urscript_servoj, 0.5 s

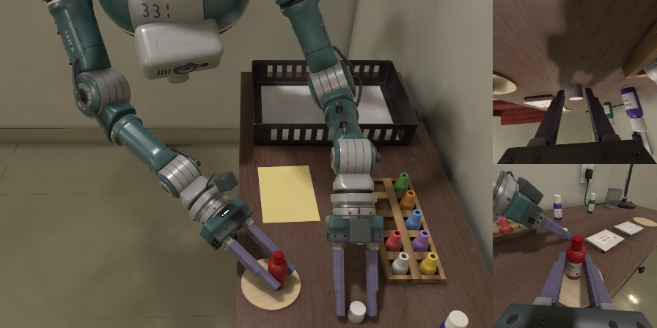R joints 34 -12 -53 49 -146 10 -14, 449 185 34, 61 72 -34, 76 -65 0, 29. L joints 15 25 -4 86 23 -50 3, 497 298 19, 76 0 -65, 0 100 0, 36. Torso joints 538. Camera 865 133 658, -73 0 -68, 0 100 0
servoj([0.5874, -0.2060, -0.9262, 0.8553, -2.5562, 0.1721, -0.2398]) # right
rq_move(162) # right
servoj([0.2641, 0.4284, -0.0784, 1.4999, 0.3990, -0.8788, 0.0514]) # left
rq_move(141) # left
set_torso([0.538])

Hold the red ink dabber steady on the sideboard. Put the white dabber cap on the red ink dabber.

servoj([0.5889, -0.2062, -0.9304, 0.8499, -2.5521, 0.1670, -0.2402]) # right
rq_move(255) # right
servoj([0.2690, 0.4350, -0.0748, 1.5267, 0.4001, -0.9098, 0.0598]) # left
rq_move(255) # left
